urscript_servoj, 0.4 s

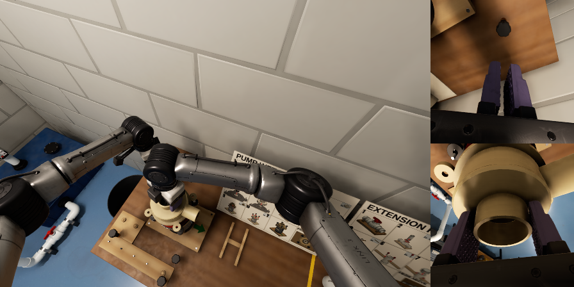R joints 62 0 -79 87 70 -93 124, 419 137 294, -13 12 -98, -65 -76 0, 58. L joints 66 33 -85 72 74 -76 -22, 601 232 208, 0 0 -100, 89 46 -1, 9. Torso joints 520. Base. Camera 230 -1 876, 54 -1 -84, -2 -100 0
servoj([1.0886, -0.0063, -1.3768, 1.5243, 1.2214, -1.6227, 2.1617]) # right
rq_move(96) # right
servoj([1.1532, 0.5784, -1.4804, 1.2624, 1.2829, -1.3337, -0.3859]) # left
rq_move(231) # left
set_torso([0.520])
set_base([0.000, 0.000, 0.0000])

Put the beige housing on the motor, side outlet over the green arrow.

servoj([1.0843, -0.0098, -1.3876, 1.5155, 1.2071, -1.6186, 2.1585]) # right
rq_move(127) # right
rq_move(230) # left
